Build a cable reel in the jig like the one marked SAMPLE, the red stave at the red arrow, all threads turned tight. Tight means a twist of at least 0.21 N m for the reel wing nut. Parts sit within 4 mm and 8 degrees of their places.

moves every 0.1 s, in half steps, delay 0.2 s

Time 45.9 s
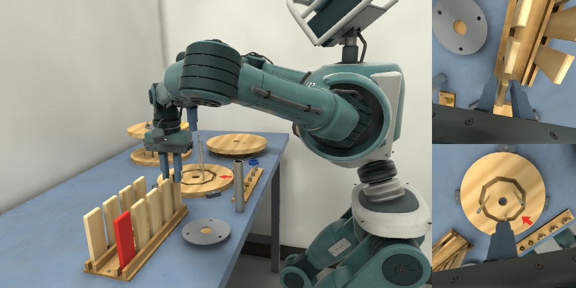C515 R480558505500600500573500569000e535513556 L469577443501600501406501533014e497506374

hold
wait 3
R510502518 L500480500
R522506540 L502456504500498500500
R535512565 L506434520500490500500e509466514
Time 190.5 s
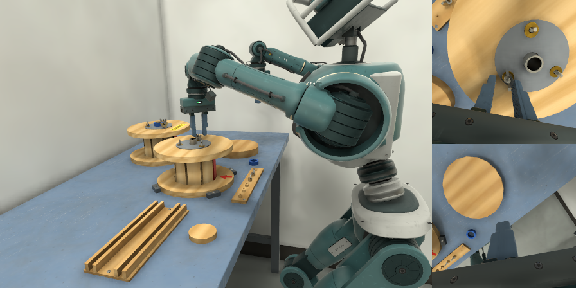C515 R544551589500600500573500568000e612528593 L483568518500600499406500466022e497507444

L500502497497592500500
L500502497497596500500
L499502499499596501500
L497502497500596500500
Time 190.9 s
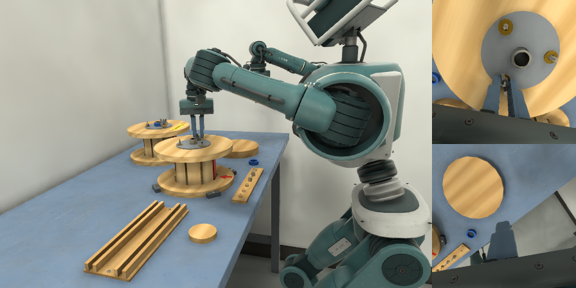C515 R544551589500600500573500568000e612528593 L483569517500600500402500521013e495509443

L497502497499596501500e497506497
L497502497499596501500
L497502497499596501500
L496502499499592501500
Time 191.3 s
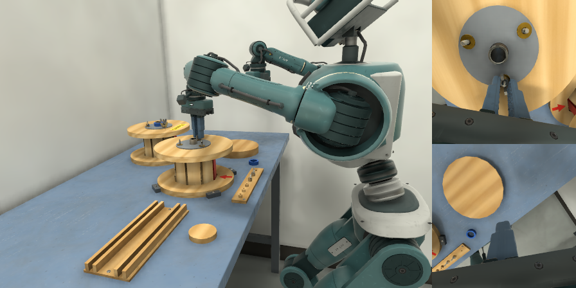C515 R544551589500600500573500568000e612528593 L483569517500600500447500585014e494511442

L497502500499560501500
hold
hold
hold
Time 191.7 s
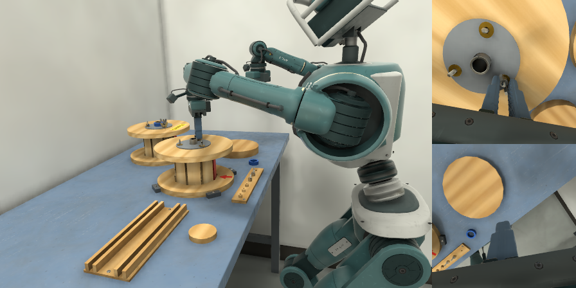C515 R544551589500600500573500568000e612528593 L483569517501600500487500599014e494513442

L497502500500504503510
hold
hold
L500498500
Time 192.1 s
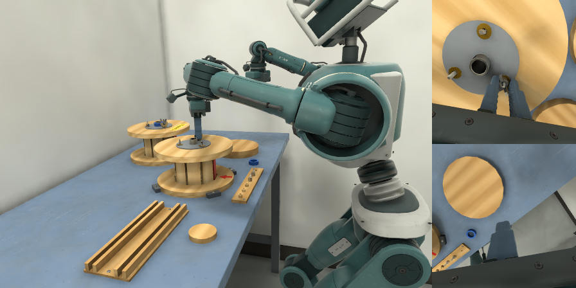C515 R544551589500600500573500568000e612528593 L483569517500600500488500599024e494513442

L500488500
L501468499
L513458498500492500500
L530462495500480500500
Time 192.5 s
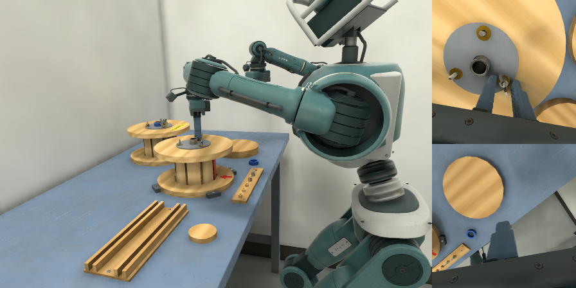C515 R543551589500600500573500568000e612528593 L483566517500600500489500599024e494511442

L545476490500468500500
L559492487500458500500
L569504485501454499500e502474483
L570512484501452499500
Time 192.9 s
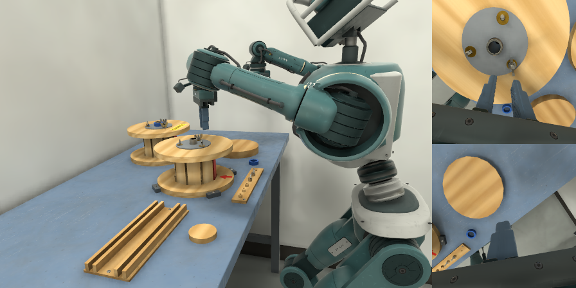C515 R544551589500600500573500568000e612528593 L492560515499600500467500594024e495506439

L569516485500450500500
L569516485499450499500
L569522485500452497500
L569534485501452499500
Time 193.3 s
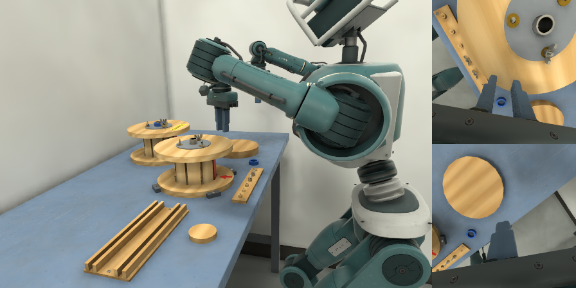C515 R544551589500600500573500568000e612528593 L508563511500600500435500576024e496501437

L566552485500454500500
L556574487500458500500
L546588491501466499500
L538594492501472499500e504522528
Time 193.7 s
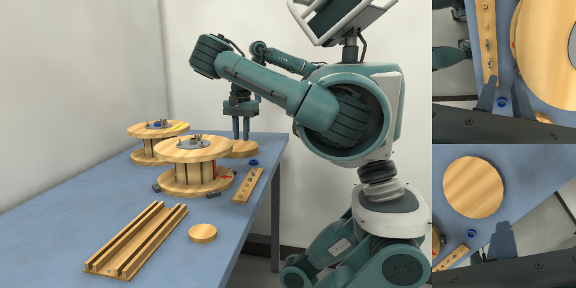C515 R544551589500600500573500568000e612528593 L522575508499600500413500549024e497501439

L528582493500480500500
L517560497500488500500
L507534498500494500500
L503514500
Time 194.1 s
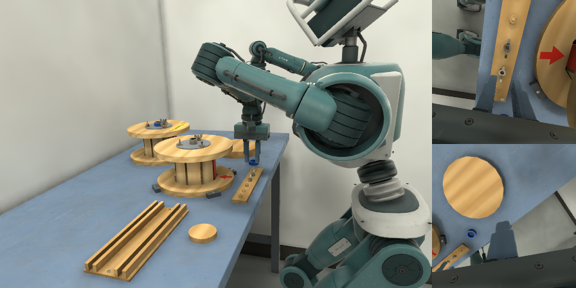C515 R544551589500600500573500568000e612528593 L529592506500600500406500535024e498506445

hold
hold
hold
L499500499500516500515
L499500499500536500500
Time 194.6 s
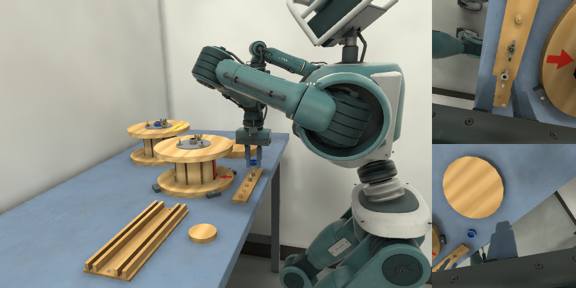C515 R544551589500600500573500568000e612528593 L529594506500600500406500534024e498507446

L500500500500558500500
L500500500500574500500
L500500500500582500500
L500498500499586501500
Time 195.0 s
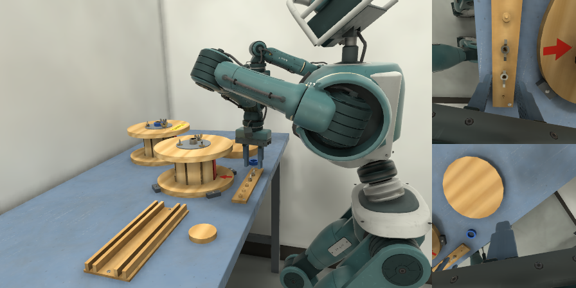C515 R544551589500600500573500568000e612528593 L529594506500600500422500563039e496509445

L500500500499586501500
L499500501500586500500
L497498500499584499500e494508495
L499498499499580501500
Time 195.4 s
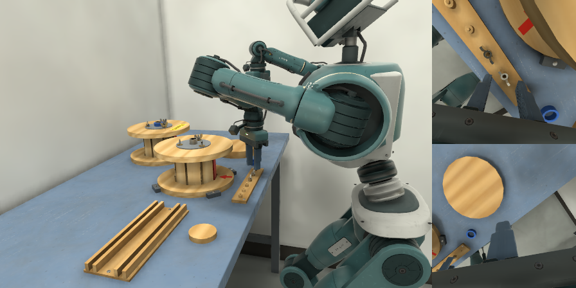C515 R544551589500600500573500568000e612528593 L529594506500600500476500597039e495513444

L500500500499562501500
L500500500500540500500
L500500500500520500500
hold
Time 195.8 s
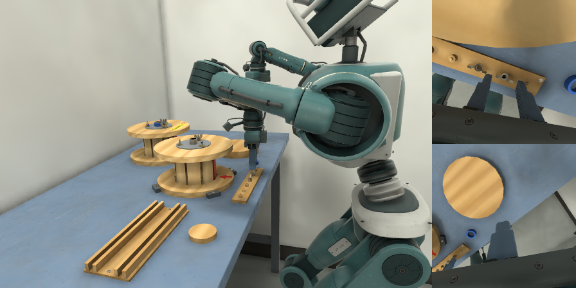C515 R544551589500600500573500568000e612528593 L528593506500600500531500595039e494515443

hold
hold
L500514500500500500497
L500528500
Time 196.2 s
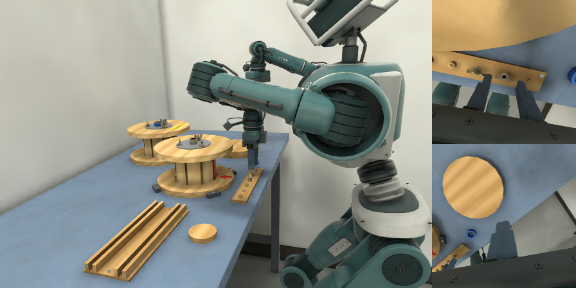C515 R544551589500600500573500568000e612528593 L529594506500600500533500594039e494515443

L499532501
L499526501
L501516501
hold
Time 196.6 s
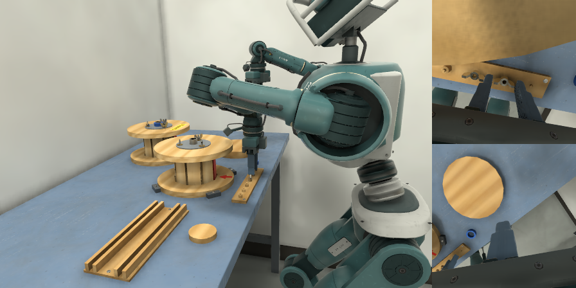C515 R544551589500600500573500568000e612528593 L528600506500600500533500594036e494518445

hold
L499498499500500500464
hold
L500500500
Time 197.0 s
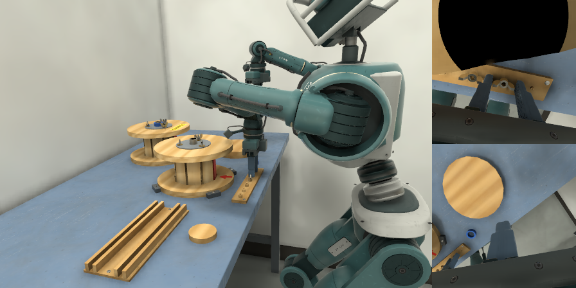C515 R544551589500600500573500568000e612528593 L529600506500600500533500594032e494518445

hold
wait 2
L500478500
L500458500
L499458499500498500500
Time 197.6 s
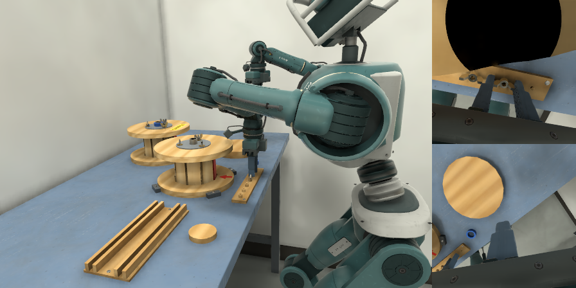C515 R544551589500600500573500568000e612528593 L529600506500600500533500594031e494517445

L496468499500494500500
L492474500500484500500
L484472499500476500500
L479448499500466500500
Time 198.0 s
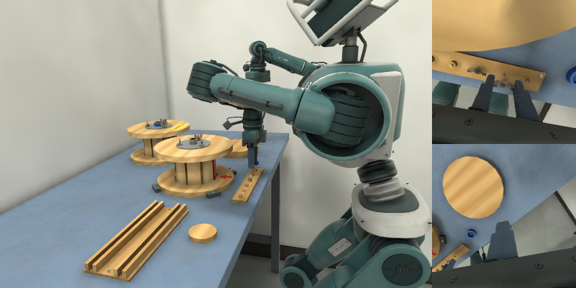C515 R544551589500600500573500568000e612528593 L528591506500600500530500595031e494513442

L473420499501456499500e505452474
L463408498501442499500
L456412497500428500500
L448428497500416500500
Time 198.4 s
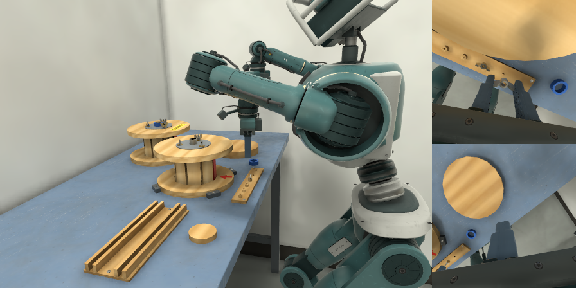C515 R544551589500600500573500568000e612528593 L522578506500600501501499600031e494505437

L445448497500410500500
L442466498501408499500e508472483
L442476498501406499500e508474486
L442482498500406500500
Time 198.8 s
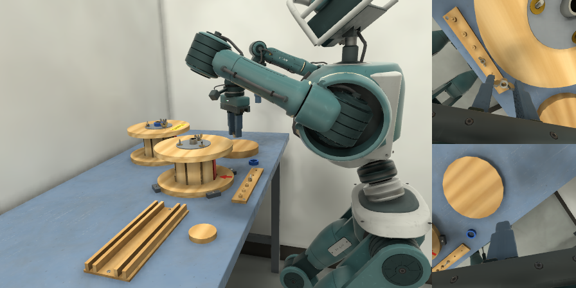C515 R544551589500600500573500568000e612528593 L511564506500600500440500580031e496497432

L443486499500408500500
L442488498500406500500
L442490498501406501500
L443490496501408501500
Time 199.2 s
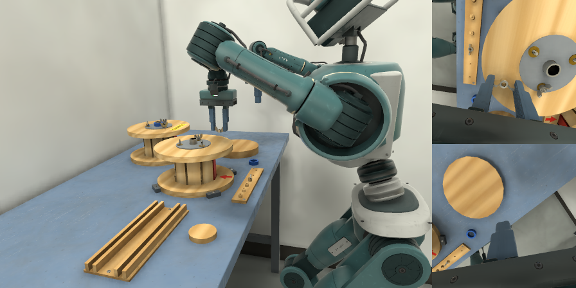C515 R544551589500600500573500568000e612527593 L498560505500600500402501521031e497494431

L442492498500408500500e510488507
L443494499500408500500
L443494499501406501500
L443496496503406500500
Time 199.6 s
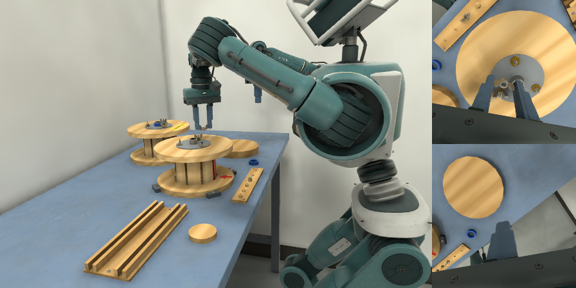C515 R544551589500600500573500568000e612527593 L483558505500600500417500444031e499492432

L443498496501408499500
L449506499500420500500
L459512500500434500500
L476524499500460500500
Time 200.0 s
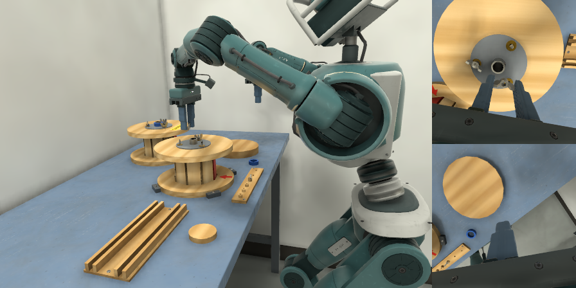C515 R544551589500600500573500568000e612527593 L471558504500600500471500404031e499493435

L492532500500484500500
L499524499
hold
hold
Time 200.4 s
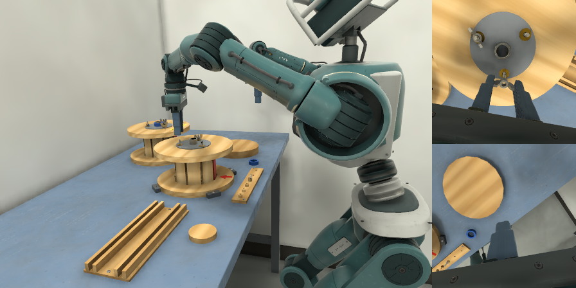C515 R544551589500600500573500568000e612527593 L468563504500600500490500401031e498496436

hold
hold
L500504500
L500510500
L500514500
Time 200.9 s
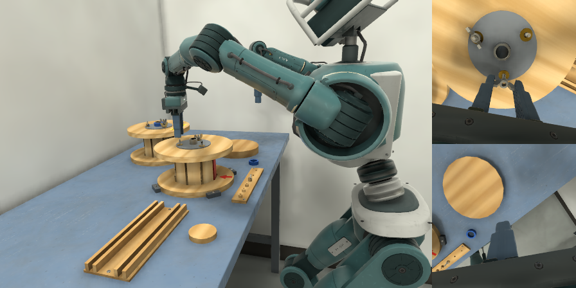C515 R544551589500600500573500568000e612527593 L468563504500600500489500401031e498496436

L500516500
L500520500e502502504
L500520500
L500510500
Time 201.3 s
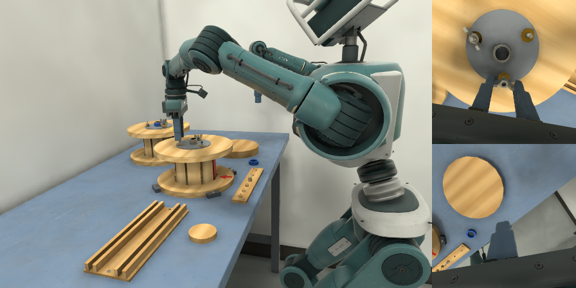C515 R544551589500600500573500568000e612527593 L468567504500600500489500401031e498497436

hold
hold
L500502500500542500500
L500502500499584501500
L500502500499598501500
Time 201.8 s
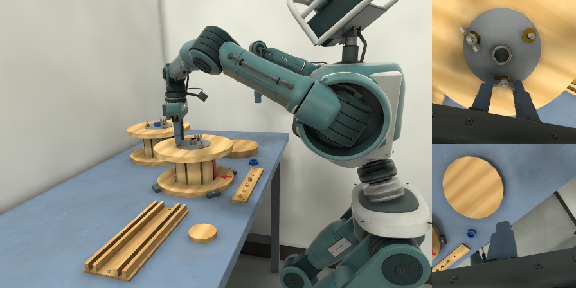C515 R544551589500600500573500568000e612528593 L468568504500600500485500401031e497498436

L500502500500600500500
L500502500500600500500
L500502500499592501510
L500502500499558501504
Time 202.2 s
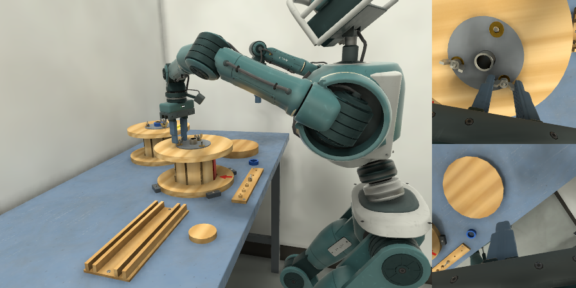C515 R544551589500600500573500568000e612528593 L468568504500600501417500445031e495501434

hold
L504494487
L505486474e502478474
L493486472500500500500
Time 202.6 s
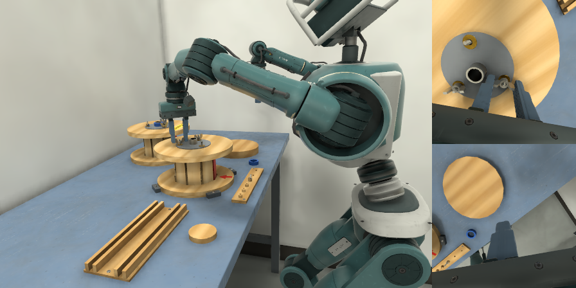C515 R544551589500600500573500568000e612528593 L468568504500600500405500468031e494502432

L480496478
L470502483
L470502488
L472500501
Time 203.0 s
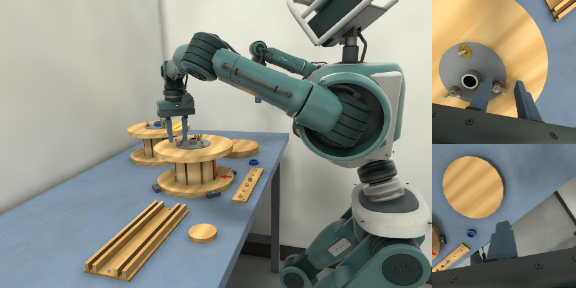C515 R544551589500600500573500568000e612528593 L466566498500600500405500468035e493501428

L476500513
L481500526
L486500536
L494500538
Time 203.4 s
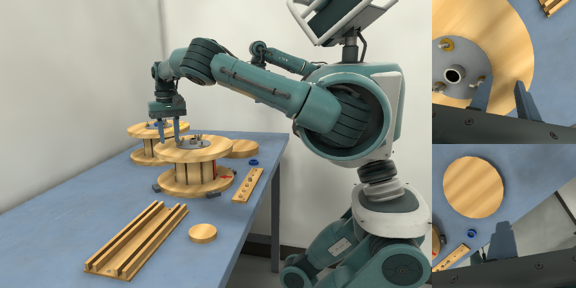C515 R544551589500600500573500568000e612528593 L460566499501600500405500468036e493504433

L507500534
L519500521
L527500512
L528500502
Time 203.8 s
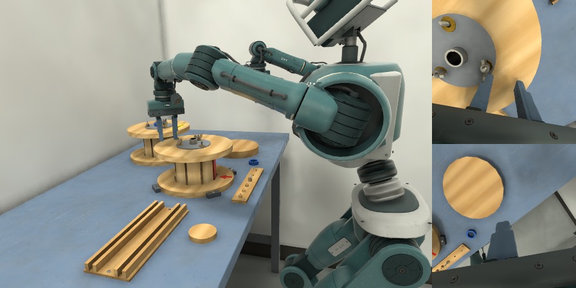C515 R544551589500600500573500568000e612528593 L460566506500600500405500468034e495506440

L528500491
L522500474
L516500463
L506500462
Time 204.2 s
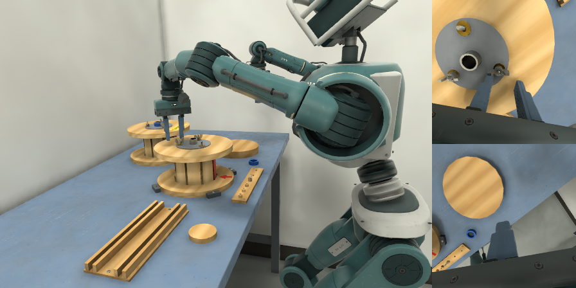C515 R544551589500600500573500568000e612528593 L465566506500600500405500468034e494503435

L495500468
L482500478
L473500488
L469500498
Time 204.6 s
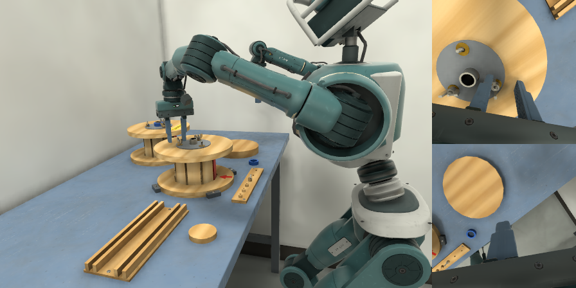C515 R544551589500600500573500568000e612528593 L466566498500600500405500468036e493501428

L471500511
L478500526
L486502536
L494502538
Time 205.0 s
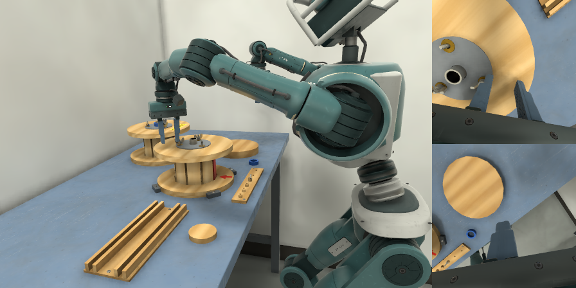C515 R544551589500600500573500568000e612528593 L460566499501600500405500468035e493505433

L507502534
L519500521
L527500512
L530500503
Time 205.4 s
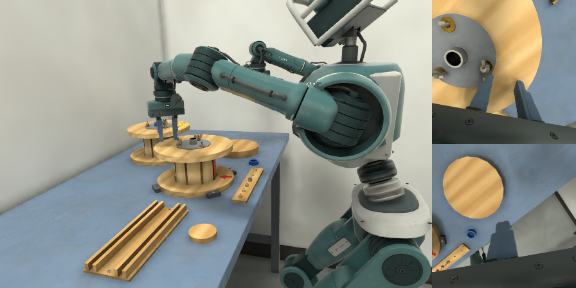C515 R544551589500600500573500568000e612528593 L460567506500600500405500468034e495507439

L528500491e501478479
L522500474
L517498464
L509498473
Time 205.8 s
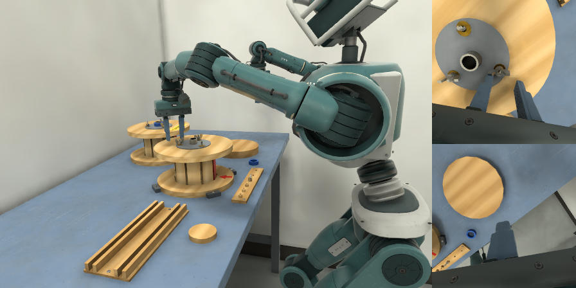C515 R544551589500600500573500568000e612528593 L465567506500600500405500468035e495503435

L501500490
hold
hold
L495500487
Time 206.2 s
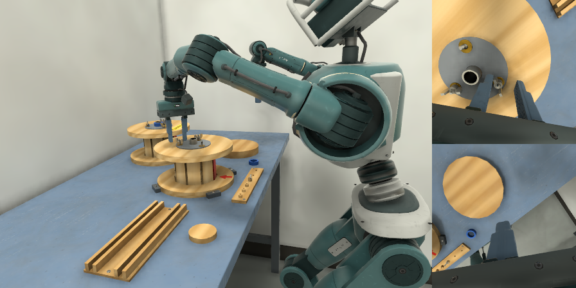C515 R544551589500600500573500568000e612528593 L467567501500600500405500468035e494501431

L491500478
L480500478
L473500485
L469500498
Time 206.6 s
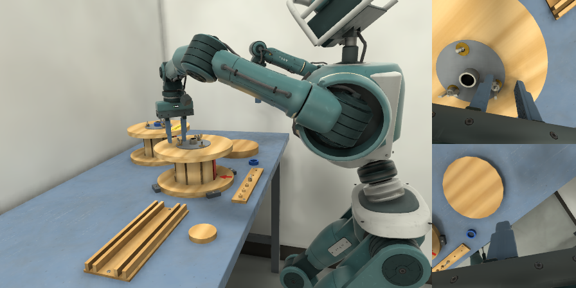C515 R544551589500600500573500568000e612528593 L466567499500600500405500468036e493501429

L471500511
L478500526
L487500537
L494500538
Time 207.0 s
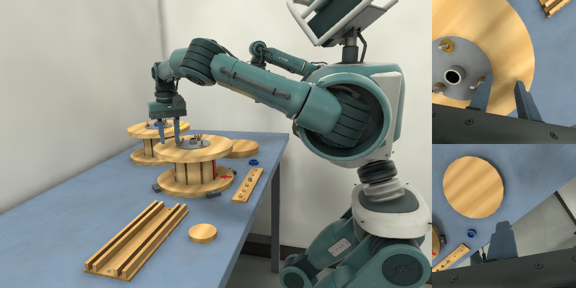C515 R544551589500600500573500568000e612528593 L460567499501600500405500468035e493504433

L507500534
L520500522
L527500512
L528502502
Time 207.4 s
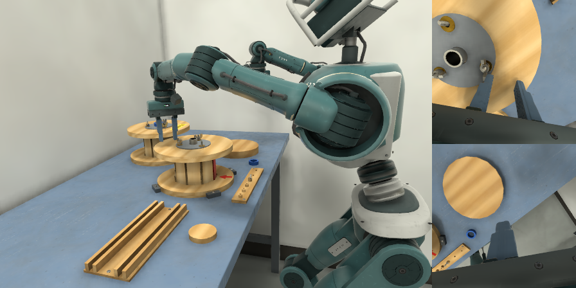C515 R543551589500600500573500568000e612528593 L460567506500600500405500468034e495506440

L528500491
L523500475
L516500463
L506500462
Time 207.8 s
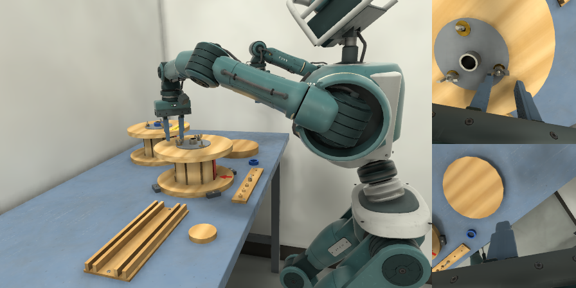C515 R544551589500600500573500568000e612528593 L465567506500600500405500468035e494503435

L493500466
L482500478
L473500488
L469500498
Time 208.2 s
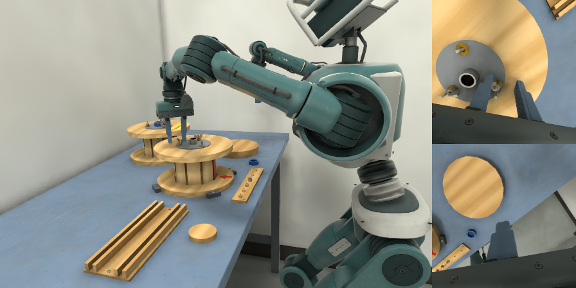C515 R544551589500600500573500568000e612528593 L466567498500600500405500468036e493502428

L471500511
L478500526
L487500537
L494500538
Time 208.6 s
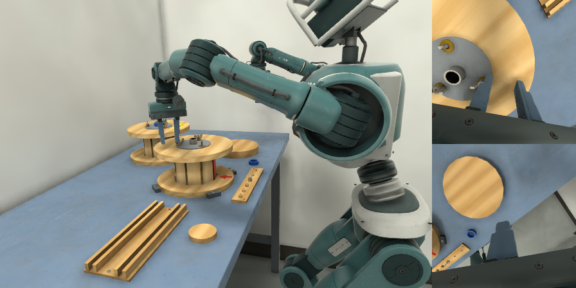C515 R544551589500600500573500568000e612528593 L460567499500600500405500468035e493505433

L505502532
L519502521
L527500512
L530500503
